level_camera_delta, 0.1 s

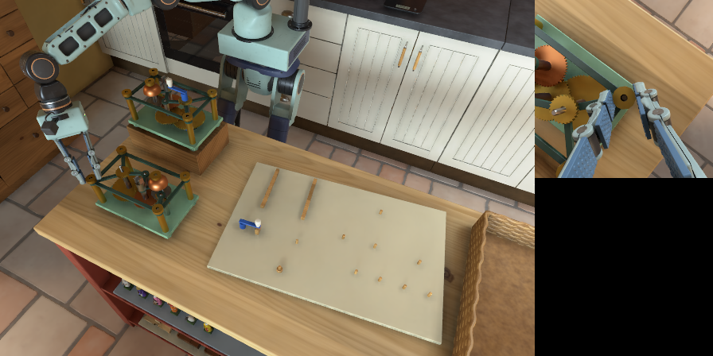R -460 741 618, 14 94 -31, -91 0 -42, 27. Base. Camera 1703, 1 77 63, 100 -1 0

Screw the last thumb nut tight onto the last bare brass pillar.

R502501500500535499488 B500500500
